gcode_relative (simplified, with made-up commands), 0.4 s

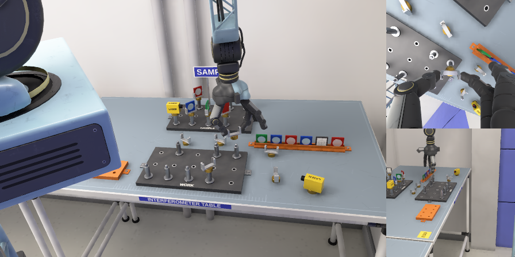R 629 399 132, 4 -1 -100, 98 -17 4, 42, tips 0 -34 176, 30 95 176, 0 31 178, -30 95 176. Base. Camera 131 -454 737, 33 79 -52, 90 -43 -10

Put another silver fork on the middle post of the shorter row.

G91 G1 X-40.9 Y28.4 Z-1.6 A0.1 B0.2 C12.5 S27.7
